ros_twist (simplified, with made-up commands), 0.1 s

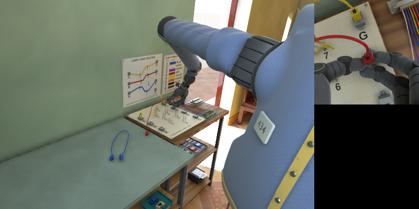R 122 -1169 50, 29 -35 -89, -93 -34 -17, 0, tips 0 -13 157, 15 20 161, -15 -2 157. Base. Camera 399 287 684, -10 -91 -40, -100 9 5

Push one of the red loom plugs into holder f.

twist: {linear: {x: 0.007, y: -0.009, z: -0.007}, angular: {x: -0.30, y: -0.32, z: 0.00}}
gripper: {position: 0.000}
thumb: {thumb_x: 0.000, thumb_y: 0.000, thumb_z: 0.000}
index: {index_x: 0.000, index_y: 0.000, index_z: 0.000}
middle: {middle_x: 0.000, middle_y: 0.000, middle_z: 0.000}
cmd_vel: {linear: {x: 0.000, y: 0.000}, angular: {z: 0.00}}
